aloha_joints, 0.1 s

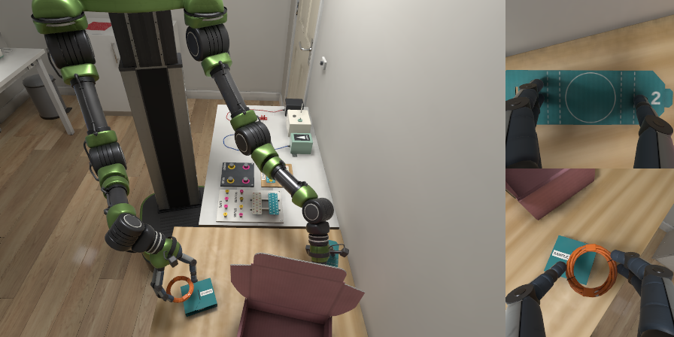R joints -14 34 66 44 -82 63, 736 33 848, 52 22 -82, 47 -88 6, 69, tips 0 -43 145, 12 38 146, -12 47 146. L joints 23 43 44 28 -52 107, 750 495 777, 16 30 -94, 85 -53 -3, 126, tips 0 75 145, 12 -74 147, -12 -75 146. Torso joints 558. Base. Camera 1163 118 1692, -71 19 -68, 23 97 3
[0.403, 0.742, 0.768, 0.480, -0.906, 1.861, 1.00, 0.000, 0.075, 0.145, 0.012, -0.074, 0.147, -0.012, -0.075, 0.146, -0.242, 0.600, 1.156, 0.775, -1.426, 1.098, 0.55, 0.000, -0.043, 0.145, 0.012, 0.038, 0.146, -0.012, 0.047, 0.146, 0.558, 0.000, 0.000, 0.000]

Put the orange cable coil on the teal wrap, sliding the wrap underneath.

[0.396, 0.637, 0.949, 0.541, -1.046, 1.747, 1.00, 0.000, 0.075, 0.145, 0.012, -0.074, 0.147, -0.012, -0.073, 0.147, -0.241, 0.602, 1.155, 0.776, -1.427, 1.098, 0.43, 0.000, -0.041, 0.145, 0.012, 0.038, 0.147, -0.012, 0.042, 0.146, 0.558, 0.000, 0.000, 0.000]
